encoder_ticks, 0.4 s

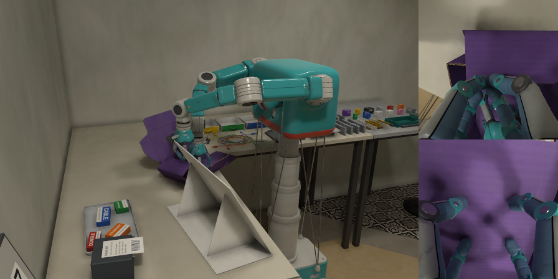R joints 86 11 -101 64 96 -63 -15, 467 2 835, 0 0 -100, 10 100 0, 66, tips 0 -40 123, 39 0 123, 0 40 123, -39 0 123. L joints 93 27 -99 63 108 -70 -140, 552 103 942, 0 -1 -100, 99 -16 0, 16, tips 0 11 124, 5 0 125, 0 -18 123, -6 0 124. Torso joints 490. Base. Camera 888 1508 1538, -28 -90 -34, -95 31 -1
3025,2177,904,2782,3143,1333,1872,66,0,-40,123,39,0,123,0,40,123,-39,0,123,3110,2359,922,2764,3273,1255,459,16,0,11,124,5,0,125,0,-18,123,-6,0,124,490,0,0,2048

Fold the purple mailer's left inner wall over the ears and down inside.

3037,2185,910,2792,3152,1307,1911,109,0,-60,123,66,0,123,0,70,121,-67,0,122,3110,2359,922,2766,3273,1255,460,42,0,31,123,30,0,123,0,-31,123,-31,0,123,490,0,0,2048
